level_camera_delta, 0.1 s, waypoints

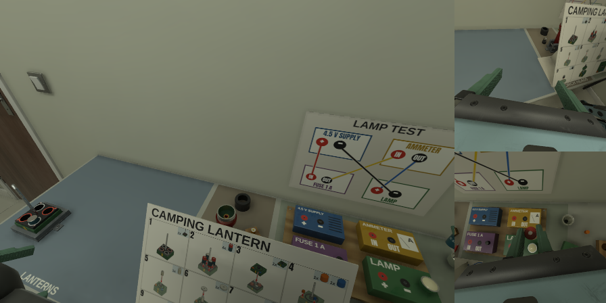R 518 404 268, 4 80 60, 100 -1 -5, 24. L -379 430 193, 58 53 61, 71 3 -71, 110. Base. Camera 629, 0 58 81, 100 0 0

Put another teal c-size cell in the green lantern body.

R447473520500477500490 L500500500 B500500500
